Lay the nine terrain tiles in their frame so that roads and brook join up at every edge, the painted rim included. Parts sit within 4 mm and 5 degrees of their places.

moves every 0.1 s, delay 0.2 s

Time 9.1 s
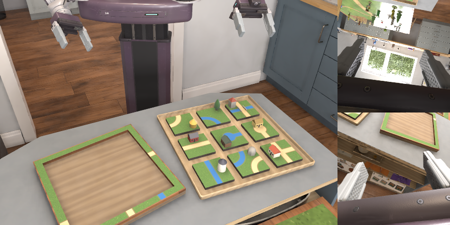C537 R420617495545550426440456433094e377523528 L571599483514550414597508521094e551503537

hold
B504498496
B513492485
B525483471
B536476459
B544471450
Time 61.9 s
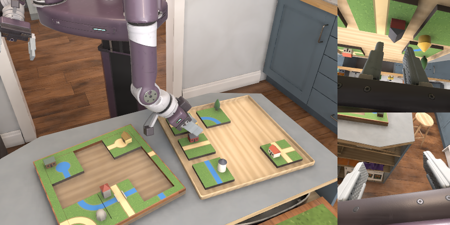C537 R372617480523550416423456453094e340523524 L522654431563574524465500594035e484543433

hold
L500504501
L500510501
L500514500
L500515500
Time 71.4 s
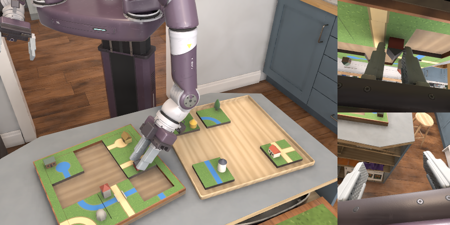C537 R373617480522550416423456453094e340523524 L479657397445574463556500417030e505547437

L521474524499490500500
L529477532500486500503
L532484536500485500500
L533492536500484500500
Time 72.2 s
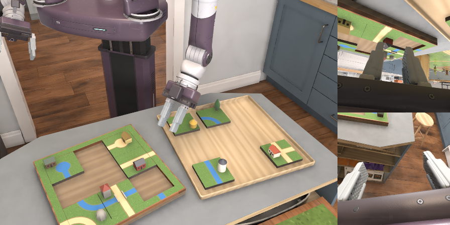C537 R373617480523550416423456453094e340523524 L505644425466574442586499449033e522532459

L535500537500484500500
L535500537501484500500
L535500538501483500500
L534500538500483500500
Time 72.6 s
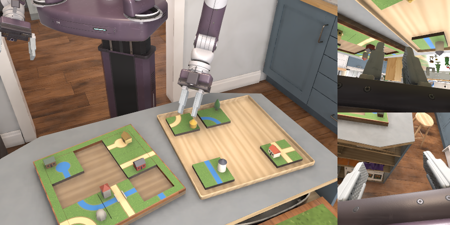C537 R373617480523550416423456453094e340523524 L519644440479574436595500468033e533532476

L534501537500483500500
L534502536501484500500
L531504533501486499500
L527506528501487499500
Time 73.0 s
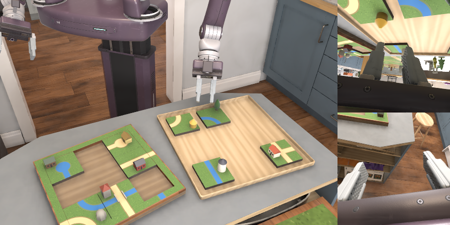C537 R373617480523550416423456453094e340523524 L534644456495574433600500493033e539533495

L520508522501490500500
L514509515501493500500
L509507509
L504504504500498499500
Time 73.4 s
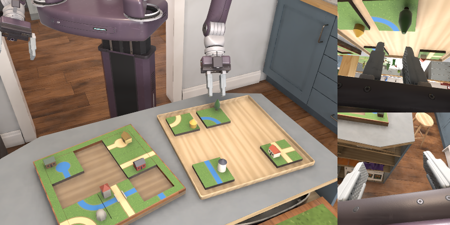C537 R373617480523550416423456453094e340523524 L543648467506574433600500509033e542536506

hold
hold
hold
hold
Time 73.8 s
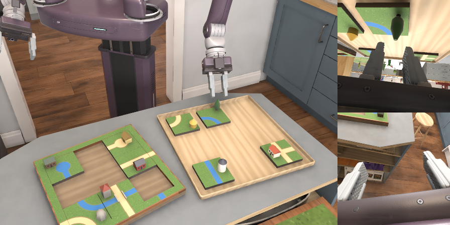C537 R373617480522550416423456453094e340523524 L544649468507574433600499510033e542537507

hold
hold
L499500499
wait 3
L500504500
L500510500
L499516500
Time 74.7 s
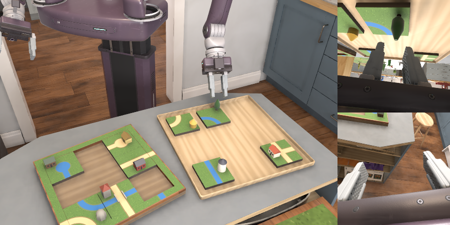C537 R373617480522550416423456453094e340523524 L544650467507574433600499510033e542538507

L499520500
L500520500
L500516500501500500500
L500510500
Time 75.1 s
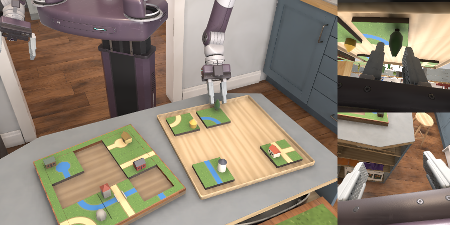C537 R373617480522550416423456453094e340523524 L544658467507574433600499510033e545547507

L500505500
L499502500
hold
hold
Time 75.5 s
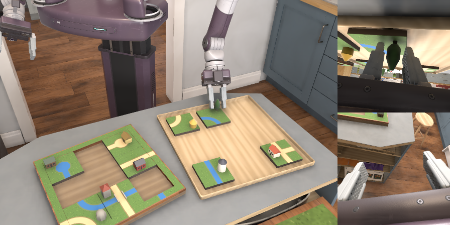C537 R373617480522550416423456453094e340523524 L544662467507574433600499510033e545550506

L499499500500500500467
hold
hold
hold
hold
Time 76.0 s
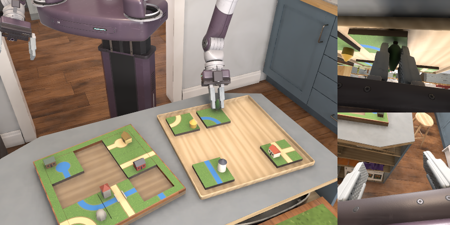C537 R373617480522550416423456453094e340523524 L544661467507574433600499510020e545550506

hold
L500495499
L499489498
L497480492500499500500
L496472483
L493467472499499500500
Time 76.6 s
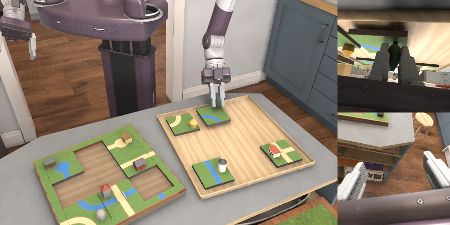C537 R373617480522550416423456453094e340523524 L544657466508575434599499511020e544545504

L490467463499498500500
L487473458499497500500
L485482457499497501500
L484490457499498501500
